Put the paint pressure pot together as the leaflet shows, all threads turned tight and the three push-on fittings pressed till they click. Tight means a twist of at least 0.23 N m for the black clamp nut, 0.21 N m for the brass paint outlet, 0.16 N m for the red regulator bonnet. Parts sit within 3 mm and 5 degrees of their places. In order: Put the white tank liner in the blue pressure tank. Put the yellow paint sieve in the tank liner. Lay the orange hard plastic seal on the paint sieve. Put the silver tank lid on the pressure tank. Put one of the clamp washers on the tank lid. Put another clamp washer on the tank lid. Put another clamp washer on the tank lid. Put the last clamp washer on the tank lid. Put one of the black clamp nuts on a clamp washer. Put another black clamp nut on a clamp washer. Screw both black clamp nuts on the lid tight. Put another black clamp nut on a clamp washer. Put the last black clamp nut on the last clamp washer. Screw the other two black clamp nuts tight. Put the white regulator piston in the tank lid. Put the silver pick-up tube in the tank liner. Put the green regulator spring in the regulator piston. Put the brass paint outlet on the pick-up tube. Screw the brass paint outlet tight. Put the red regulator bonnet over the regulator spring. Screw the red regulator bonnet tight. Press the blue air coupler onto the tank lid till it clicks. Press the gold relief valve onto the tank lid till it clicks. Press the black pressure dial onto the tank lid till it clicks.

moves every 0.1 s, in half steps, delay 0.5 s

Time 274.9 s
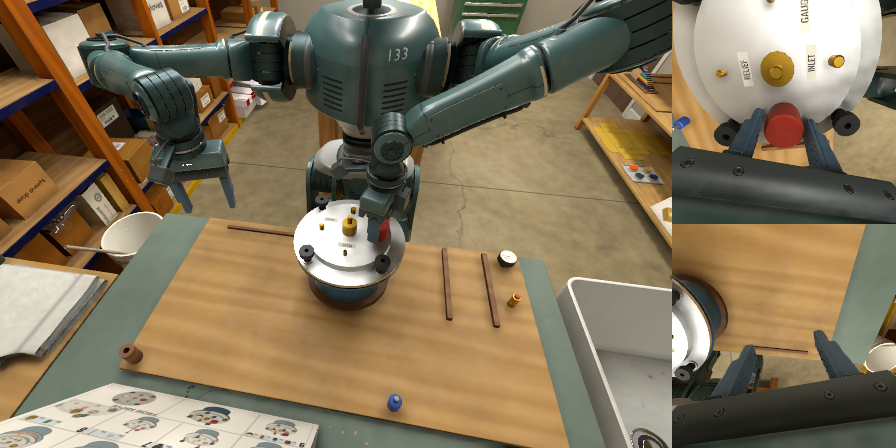C548 R437607359500600500402500482070e385561414 L518623358500600501547499588048e584531356

L499500498501608502500e508516494
L499500498501606502500
L499500498501608502500
L499500498501608502500
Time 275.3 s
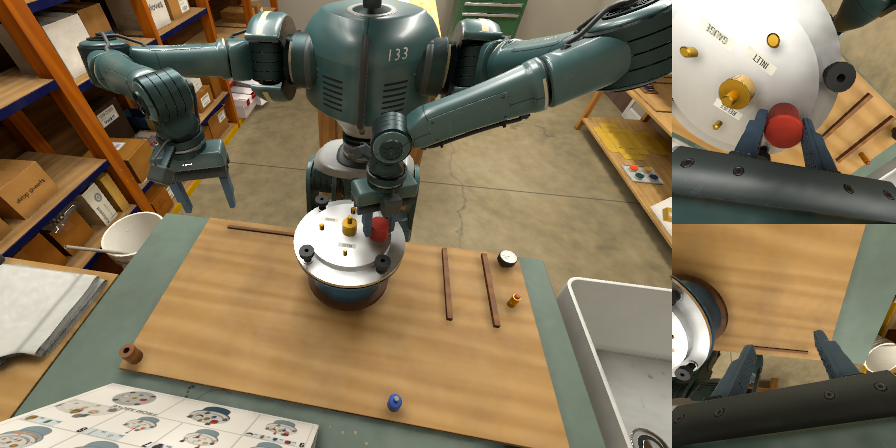C548 R437607359500600500402500482070e385560414 L518623358500600501599500517040e586536354

L497500500501602502500e506518495
L497500500501578502500
L497500500501552502500
L497500500501538502500
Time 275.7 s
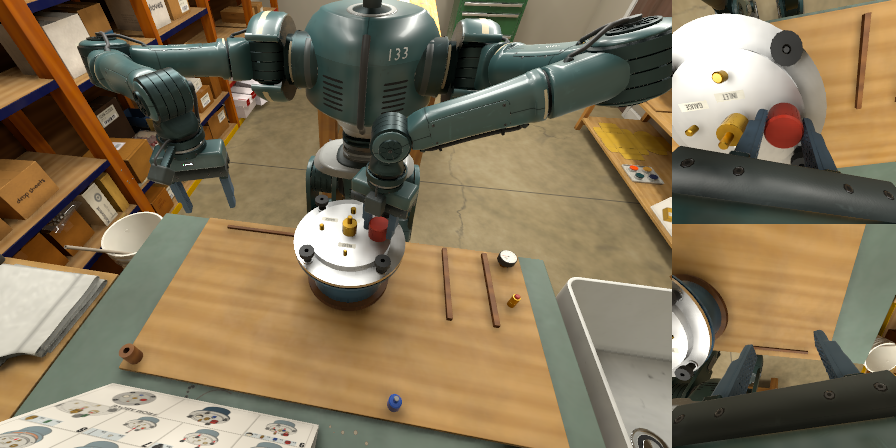C548 R437607359500600500402500482070e385560414 L518623358501600501586500448040e588540352

L497500500501536502500
L497500500501536502500e503500500
L498500501501540502500
L498500501503566500500
